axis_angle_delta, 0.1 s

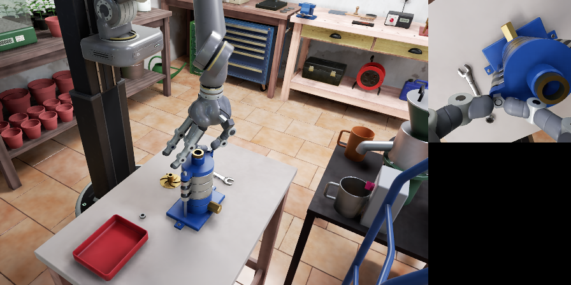R 595 -298 183, 0 0 -100, -61 -79 0, 11, tips 0 -19 158, 30 115 165, 0 15 160, -30 116 164. Camera 889 -948 713, -32 75 -58, 90 42 5

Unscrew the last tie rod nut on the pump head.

position: 0.0 0.0 -0.1; rotation: -0.08 -0.04 1.00 1.7; gripper: 1.3; thumb: 0.0 -0.2 0.0; index: 0.0 0.4 -0.4; middle: 0.0 0.2 0.0; ring: 0.0 0.1 -0.1
